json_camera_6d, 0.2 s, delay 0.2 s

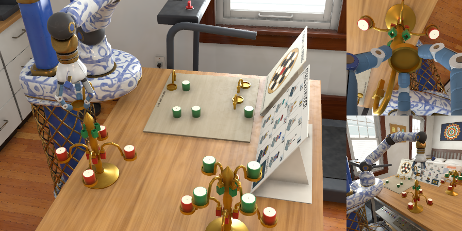R -289 -39 1327, 6 81 58, -91 -19 36, 41, tips 0 -27 146, 25 15 146, -25 14 146. Base. Camera 1050, -6 -81 -58
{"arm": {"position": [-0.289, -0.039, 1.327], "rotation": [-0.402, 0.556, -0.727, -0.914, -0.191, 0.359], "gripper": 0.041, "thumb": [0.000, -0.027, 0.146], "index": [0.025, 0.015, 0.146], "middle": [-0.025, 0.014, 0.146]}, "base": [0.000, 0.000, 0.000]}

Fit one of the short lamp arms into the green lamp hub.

{"arm": {"position": [-0.341, 0.036, 1.329], "rotation": [-0.617, 0.491, -0.615, -0.784, -0.320, 0.531], "gripper": 0.026, "thumb": [0.000, -0.011, 0.140], "index": [0.007, 0.003, 0.137], "middle": [-0.007, 0.004, 0.138]}, "base": [0.000, 0.000, 0.000]}
